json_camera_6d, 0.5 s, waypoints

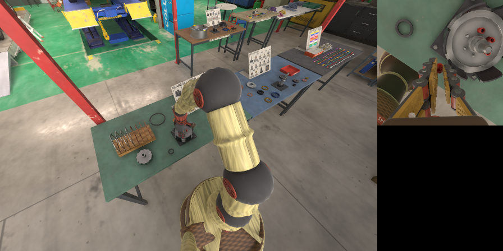R -45 75 925, 1 59 80, 30 -77 57, 9. Base. Camera 928, 0 -59 -81
{"arm": {"position": [-0.045, 0.075, 0.925], "rotation": [-0.954, -0.238, 0.183, 0.300, -0.768, 0.565], "gripper": 0.009}, "base": [0.000, 0.000, 0.000]}

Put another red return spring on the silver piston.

{"arm": {"position": [-0.070, 0.026, 0.992], "rotation": [-0.998, 0.054, -0.038, -0.066, -0.801, 0.595], "gripper": 0.001}, "base": [0.000, 0.000, 0.000]}
